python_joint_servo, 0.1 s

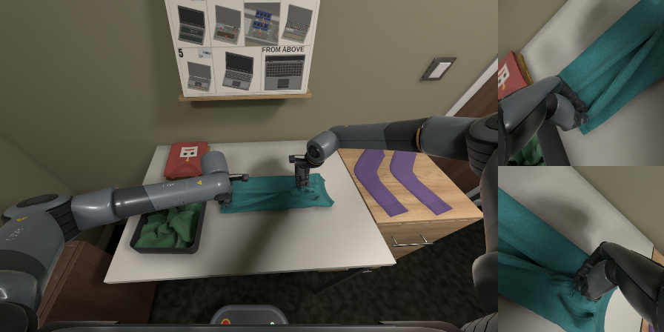R joints 83 57 -112 78 -82 42 -146, 563 -203 36, -41 -1 -91, 91 4 -41, 0, tips 16 37 121, 23 45 123, 6 48 124, -13 47 121. L joints 46 47 -71 109 47 -77 74, 489 80 26, -42 -2 -91, -91 -1 42, 0, tips 16 -37 124, 24 -51 125, 6 -50 125, -13 -48 121. Torso joints 738. Base. Head 0 49. Camera 128 0 641, 66 0 -75, 0 -100 0
right.servo_j([1.452, 1.000, -1.953, 1.363, -1.428, 0.734, -2.550])
right.gripper.move(0.000)
right.move_thumb(0.016, 0.037, 0.121)
right.move_index(0.023, 0.045, 0.123)
right.move_middle(0.006, 0.048, 0.124)
right.move_ring(-0.013, 0.047, 0.121)
left.servo_j([0.805, 0.819, -1.231, 1.909, 0.824, -1.337, 1.290])
left.gripper.move(0.000)
left.move_thumb(0.016, -0.037, 0.124)
left.move_index(0.024, -0.051, 0.125)
left.move_middle(0.006, -0.050, 0.125)
left.move_ring(-0.013, -0.048, 0.121)
torso.move(0.738)
base.move(0.000, 0.000, 0.000)
head.move(0.000, 0.849)

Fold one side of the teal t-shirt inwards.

right.servo_j([1.464, 1.011, -1.965, 1.391, -1.467, 0.704, -2.508])
right.move_thumb(0.020, 0.058, 0.113)
right.move_index(0.023, 0.038, 0.119)
right.move_middle(0.006, 0.044, 0.121)
right.move_ring(-0.013, 0.052, 0.121)
left.servo_j([0.795, 0.826, -1.238, 1.926, 0.781, -1.327, 1.309])
left.move_thumb(0.020, -0.064, 0.111)
left.move_index(0.022, -0.037, 0.118)
left.move_middle(0.006, -0.045, 0.121)
left.move_ring(-0.013, -0.053, 0.121)
